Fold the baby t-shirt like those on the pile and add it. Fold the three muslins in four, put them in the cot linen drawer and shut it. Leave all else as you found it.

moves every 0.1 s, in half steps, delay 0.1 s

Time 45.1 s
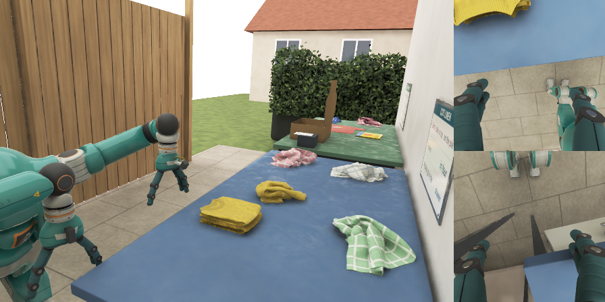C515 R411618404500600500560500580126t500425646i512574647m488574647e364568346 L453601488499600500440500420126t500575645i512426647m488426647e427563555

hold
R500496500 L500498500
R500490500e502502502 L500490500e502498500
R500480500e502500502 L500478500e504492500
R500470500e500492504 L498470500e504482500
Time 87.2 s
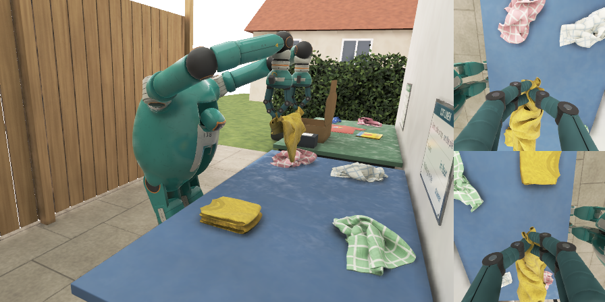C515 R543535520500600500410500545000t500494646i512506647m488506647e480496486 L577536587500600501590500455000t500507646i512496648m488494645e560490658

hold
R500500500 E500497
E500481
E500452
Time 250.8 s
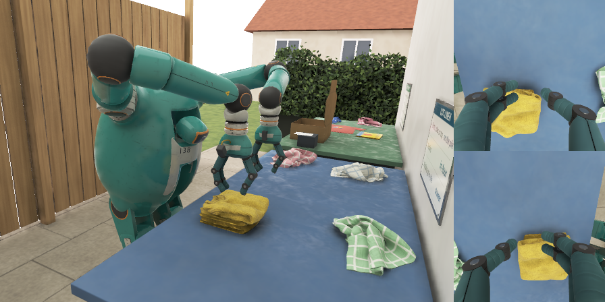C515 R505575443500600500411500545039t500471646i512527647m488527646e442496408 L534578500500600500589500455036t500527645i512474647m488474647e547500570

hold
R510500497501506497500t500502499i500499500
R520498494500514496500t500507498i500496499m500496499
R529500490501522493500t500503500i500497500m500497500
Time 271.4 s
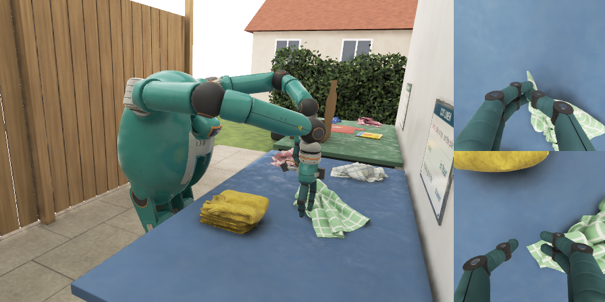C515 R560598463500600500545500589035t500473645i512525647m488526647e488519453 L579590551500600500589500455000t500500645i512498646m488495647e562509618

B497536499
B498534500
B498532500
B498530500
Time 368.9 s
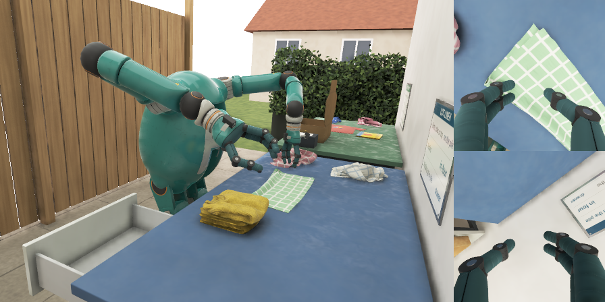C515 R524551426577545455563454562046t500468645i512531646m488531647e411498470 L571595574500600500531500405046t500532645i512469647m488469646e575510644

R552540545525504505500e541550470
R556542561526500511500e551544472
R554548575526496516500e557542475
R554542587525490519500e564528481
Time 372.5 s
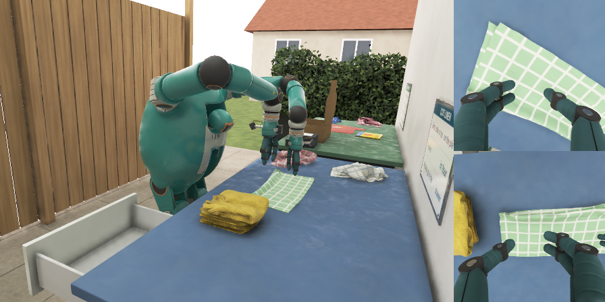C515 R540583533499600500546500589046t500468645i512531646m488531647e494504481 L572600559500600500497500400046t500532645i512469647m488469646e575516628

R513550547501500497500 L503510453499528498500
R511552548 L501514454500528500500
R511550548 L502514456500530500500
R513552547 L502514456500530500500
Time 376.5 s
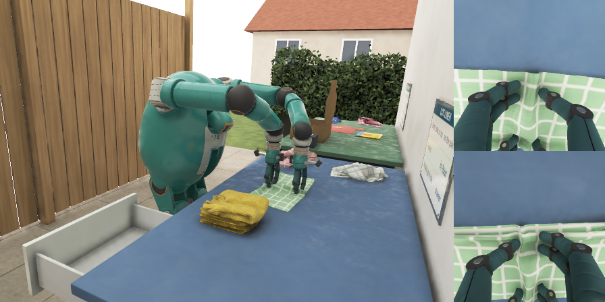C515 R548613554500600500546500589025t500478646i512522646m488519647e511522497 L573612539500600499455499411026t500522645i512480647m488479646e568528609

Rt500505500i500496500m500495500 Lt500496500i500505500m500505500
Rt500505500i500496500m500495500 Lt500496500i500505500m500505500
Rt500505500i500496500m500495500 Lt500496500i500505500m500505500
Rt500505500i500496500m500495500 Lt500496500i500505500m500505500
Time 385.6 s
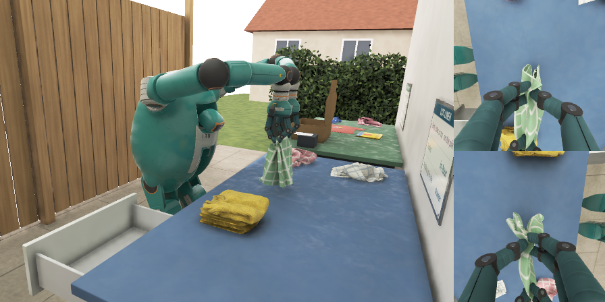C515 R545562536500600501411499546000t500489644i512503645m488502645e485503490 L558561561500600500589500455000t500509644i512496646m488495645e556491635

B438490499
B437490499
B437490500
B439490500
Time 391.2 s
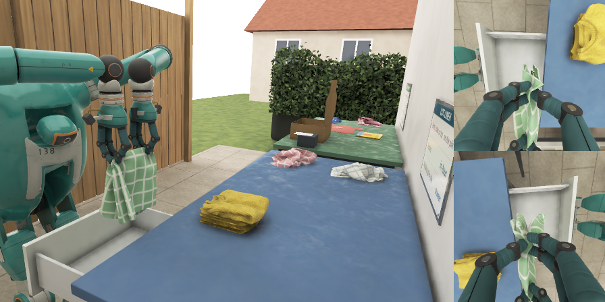C515 R424562453500600501411500546000t500489644i512503645m488502645e364503408 L437561479500600500589500454000t500509644i512496646m488495645e435491553

E500515
E500537
E500555
E500554
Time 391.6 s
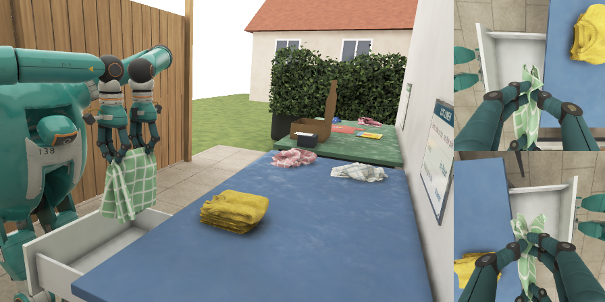C515 R424562454500600501411500546000t500489644i512503645m488502645e364503408 L437561479500600500589500454000t500509644i512496646m488495645e435491553

E500537
hold
hold
hold
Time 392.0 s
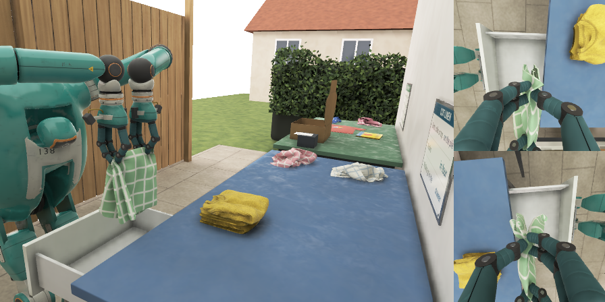C515 R424562454500600501411500546000t500489644i512503645m488502645e364503408 L437561479500600500589500454000t500509644i512496646m488495645e435491553

hold
hold
hold
hold
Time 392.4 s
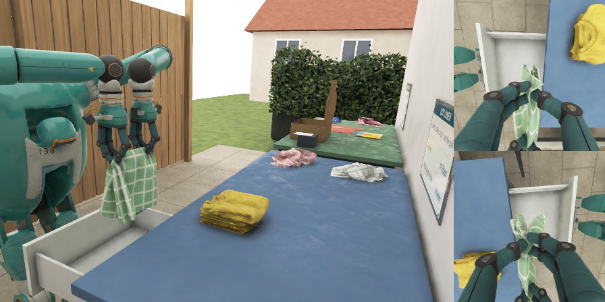C515 R424562454500600501411500546000t500489644i512503645m488502645e364503408 L437561479500600500589500454000t500509644i512496646m488495645e435491553

R494506489499500498500 L494506489499500498500
R488514477498500496500 L489514479498500496500
R482524465497500495500 L482524466497500495500
R478530457497500495500 L478530457497498495500
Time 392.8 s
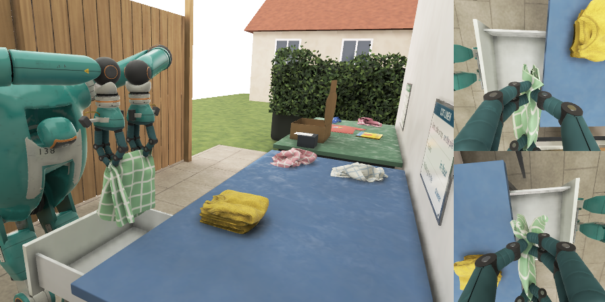C515 R422564450502600500411502546000t500489644i512503645m488502645e362504406 L435563476502600499589498454000t500509644i512496646m488495645e435491551

R479534455496498493500 L477532456496498493500
R481534458496498493500 L479534459496500493500
R483534464495500494500 L482536466496500493500
R486536469495500494500 L487538471496500493500
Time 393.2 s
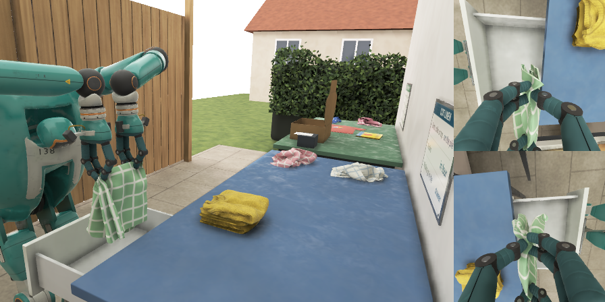C515 R417571441507600497411507545000t500489644i512503645m488502645e355507399 L431571467507600497589493455000t500509644i512496646m488495645e434494542

R490538476496498493500 L490538476496500493500
R494540480496500493500e485510488 L492538484496498493500
R501540488496500493500 L495538491496500493500
R503540494495500491500 L503540496495500491500
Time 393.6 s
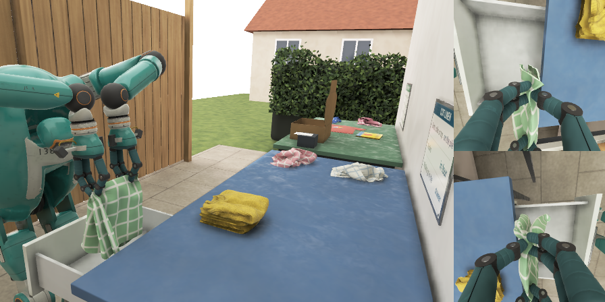C515 R416580436512599494411514544000t500489644i512503645m488502645e350510395 L428579462512599495589487456000t500509644i512496646m488495645e432497536

R507544496495500491500 L507542496494500492500
R509544495495500491500 L509544495494500492500
R512546494495500491500 L512546496494500489500
R514546493494500489500 L514546493494500489500e497514486
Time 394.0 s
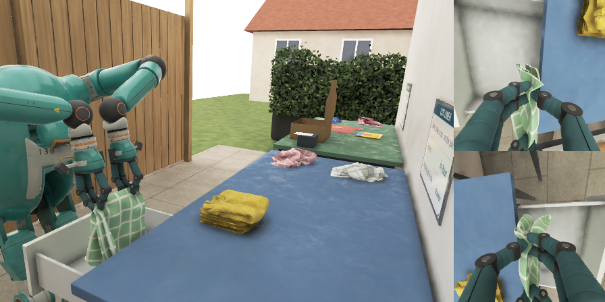C515 R418591435519598490413522543000t500489644i512503645m488502645e350516394 L431590461520598490587478457000t500509644i512496646m488495645e433502533

R515548490494500489500 L516546492495500491500
R518548491495500491500 L520546492495500491500
R521550489495500491500 L522550491494500489500
R521550489495500491500 L521550489494502489500
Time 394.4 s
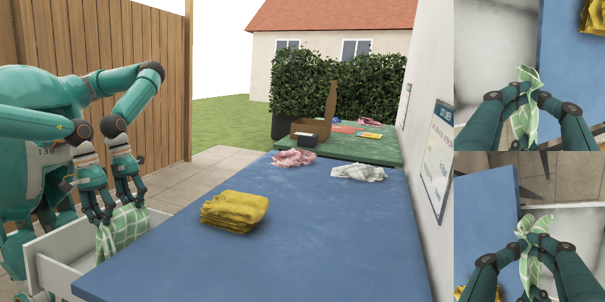C515 R421600433525596487414528543000t500489644i512503645m488502645e352521394 L434599459526596487586471458000t500509644i512496646m488495645e433506531

R518540491495500491500 L518540491496500493500
R512530494496500493500 L512528494497500495500
R507516496 L508514498
hold
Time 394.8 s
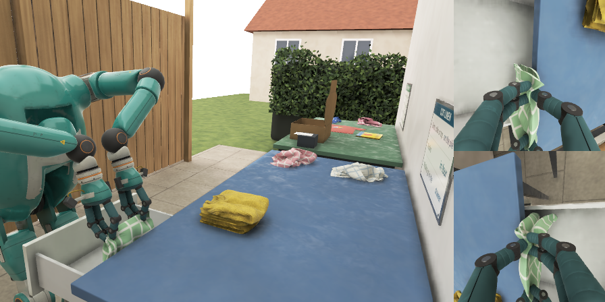C515 R425608431531594485416534542000t500489644i512503645m488502645e353527395 L438607457530594485584466458000t500509644i512496646m488495645e432512528

L500500500
hold
hold
hold
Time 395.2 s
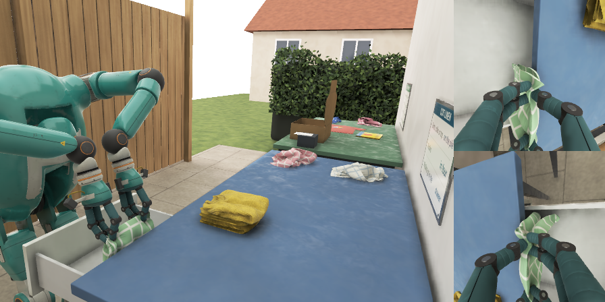C515 R425608431531594485416534542000t500489644i512503645m488502645e353527395 L438608457530594485584466458000t500509644i512496646m488495645e432512528

hold
hold
hold
hold
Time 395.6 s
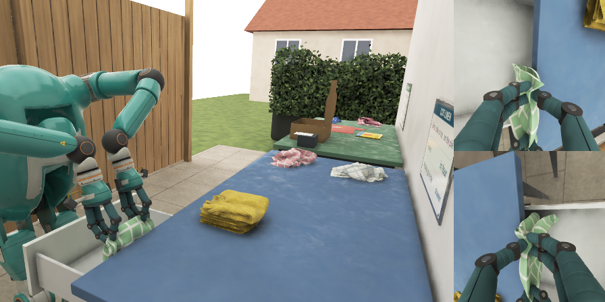C515 R425608431531594485416534542000t500489644i512503645m488502645e353527395 L438608457530594485584466458000t500509644i512496646m488495645e432512528

hold
hold
hold
hold
hold
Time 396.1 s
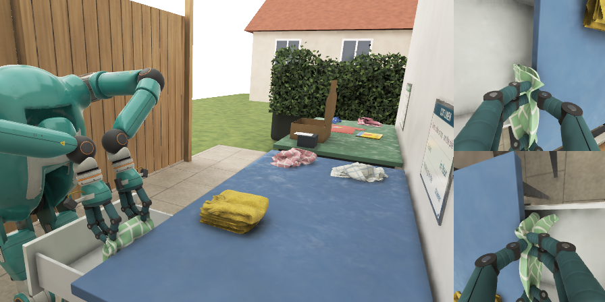C515 R425608431531594485416534542000t500489644i512503645m488502645e353527395 L438608457530594485584466458000t500509644i512496646m488495645e432512528

hold
R493502504 L493504504
R486506507501500502500 L486506507501500502500
R478512509502500504500 L479512511502500504500
R472516512503500505500 L473516514503500505500
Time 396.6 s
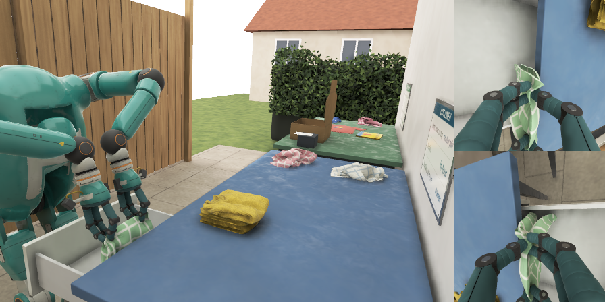C515 R422610433530594485415533542000t500489644i512503645m488502645e352528395 L435609459529594485585467458000t500509644i512496646m488495645e432513528

R470520516503500505500 L470520516503500505500
R470520516504500507500 L470520516503500505500
R470524516504500507500 L470524516504500507500
R469526514504500507500 L470526516504500507500e497510495
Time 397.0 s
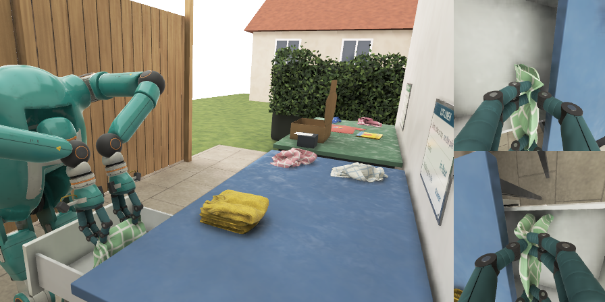C515 R415614436525596488414528543000t500489644i512503645m488502645e351530394 L428614462525596488586472457000t500509644i512496646m488495645e433515528

R468530517504500507500 L468530517504500507500
R468532517504500507500 L467530515504500507500
R467536515502500508500 L468536517505500509500
R469534514502500508500e502514504 L470536516504500507500
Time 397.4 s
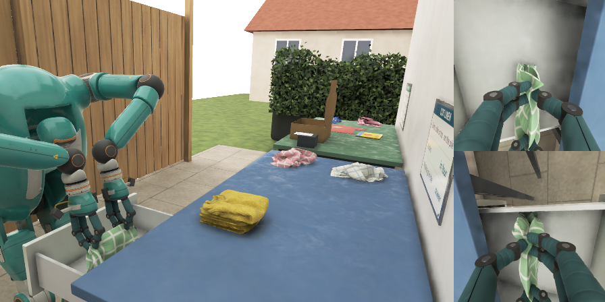C515 R408621440520598490413522543000t500489644i512503645m488502645e351534395 L421620466519598490587478456000t500509644i512496646m488495645e432519527

R468536517504500507500e501516502 L468538517504500507500
R468538517504500507500e499520503 L468538517504500507500
R467540515505500509500 L468540517504498507500
R471538513504500507500 L471536513502500508500
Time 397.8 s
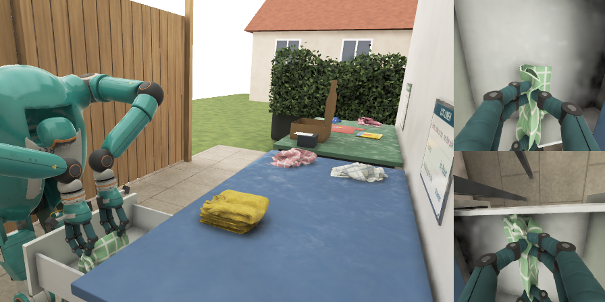C515 R402628443515599492412517544000t500489644i512503645m488502645e351537395 L415628469515599493588484456000t500509644i512496646m488495645e432524526

R472540515504500507500 L472540515503500510500
R473538514504500507500 L473538514504500507500
R474536511504500507500 L473536514504500507500
R474536511504500507500 L475534513504500507500e495522494
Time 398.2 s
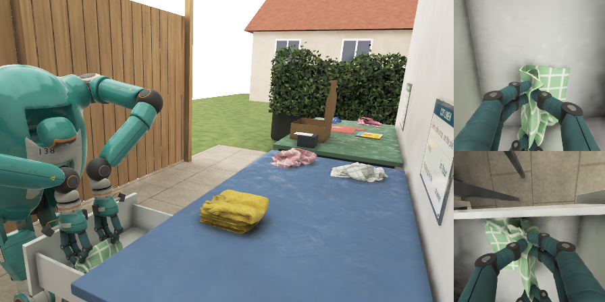C515 R395637446509599495411510544000t500489644i512503645m488502645e350542396 L408636472509599495589490456000t500509644i512496646m488495645e431530526

R479532511504500507500 L479532511504500507500
R480530510504500507500 L482530509504500507500
R484526508504500507500 L485526510504500507500
R486524507504500507500 L486524507503500505500
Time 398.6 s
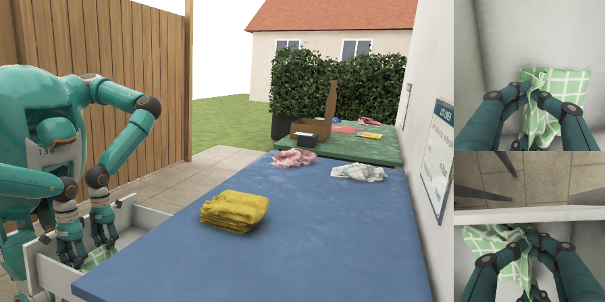C515 R390644449503600499410503544000t500489644i512503645m488502645e350548397 L403644475503600499589497455000t500509644i512496646m488495645e430537525

R490518503503500505500 L489518506503500505500
R494512501502500504500 L493512504
hold
R498502501
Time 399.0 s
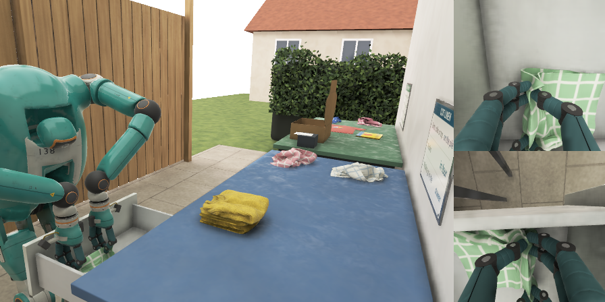C515 R389647449500600500410500544000t500489644i512503645m488502645e350550398 L401647475500600500589500455000t500509644i512496646m488495645e429539525

hold
hold
Rt500521489i500486493m500484492 L498500501m500515492
R498500501t500514493i500493496m500492495 Lt500488493i500510494m500508495
R496500502t500500499i500507500m500507500 L497500504t500502499i500495498m500495499
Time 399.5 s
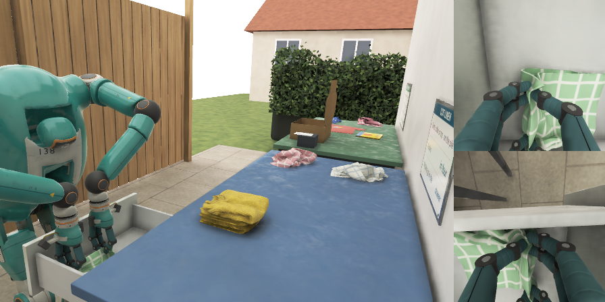C515 R388647450500600500410500544000t500489644i512503645m488502645e350550398 L401647475500600500590500455000t500509644i512496646m488495645e429539525

R494500501t500490501i500517502m500517501 L497500504t500512502i500485500m500485501
Rt500487502i500518502m500519502 L496500502t500515503i500484501m500484502
R496500502t500488502m500515501 L494500501i500486502
R496500502t500495500i500506500m500507500 Lt500505501i500494501m500495501
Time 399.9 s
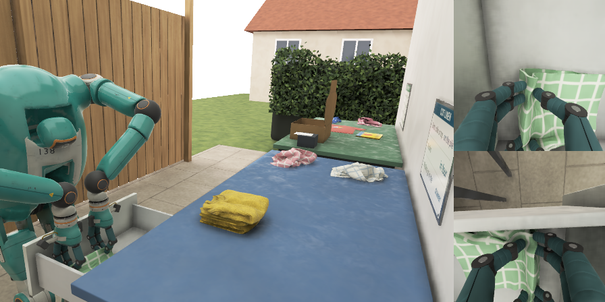C515 R387647450500600500410500544020t500480645i512518647m488518647e350550398 L400647476500600500590499456021t500520645i512482646m488482646e429539525

R495500503t500499500i500501500m500502500 L496500502
L496500502
R496500502 L496500502
R496500502m500499500 L496500502
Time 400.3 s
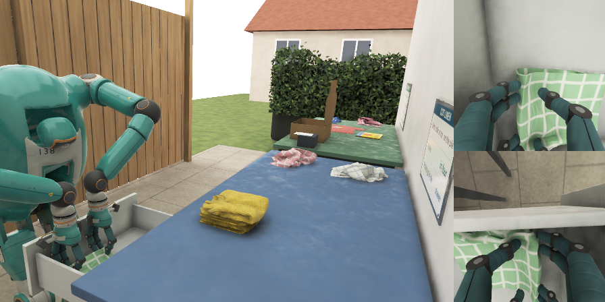C515 R387647450500600500410500544027t500478645i512521647m488522647e349550398 L400647476500600500590500455027t500523646i512479647m488479647e429539525

R496498502 L496498502
R498488501 L496490502
R500476500 L500478500
R500464500 L500462500
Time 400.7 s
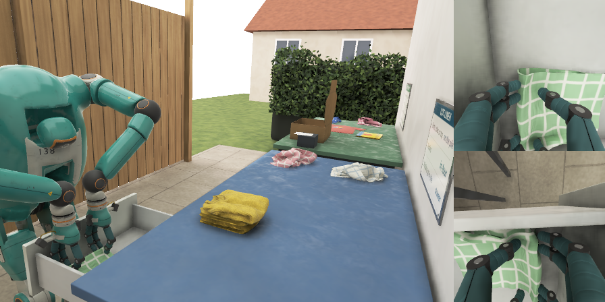C515 R386646451500600500410500544026t500478645i512521647m488521647e349550397 L399646477500600500590500455027t500523646i512479647m488479647e430539525

R499454503 L500452500
R501448502 L498448501501500502500
R500446500 L500448500e506456503
R500448500 L500448500
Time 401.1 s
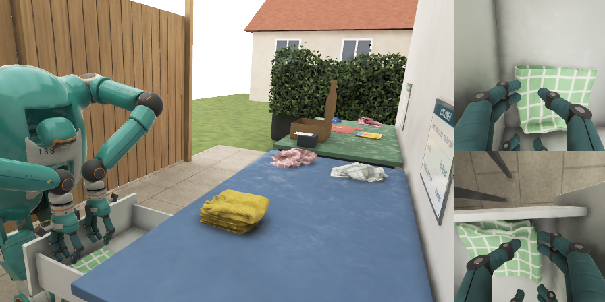C515 R386635451501600500410500544026t500478645i512521647m488521647e348542395 L399635477500600500590500455027t500523646i512479647m488479647e432529526

R500448500 L502448499
R504448498 L505448502
R509446491500502500500 L514448502
R517446485 L527448504
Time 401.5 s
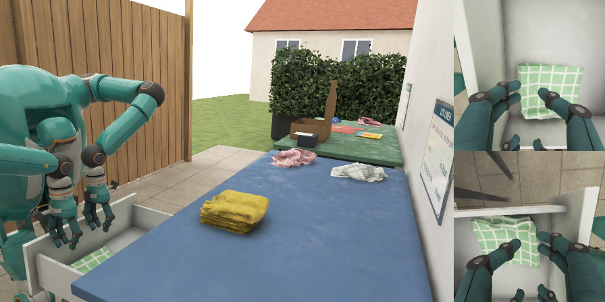C515 R386625450500600500410500544026t500478645i512521647m488521647e348536393 L399624477500600500589500455027t500523646i512479647m488479647e433523528

R523446479 L539448505
R531446473 L548448506
R534448466501502502500 L558448508500502500500
R539446462 L565448509
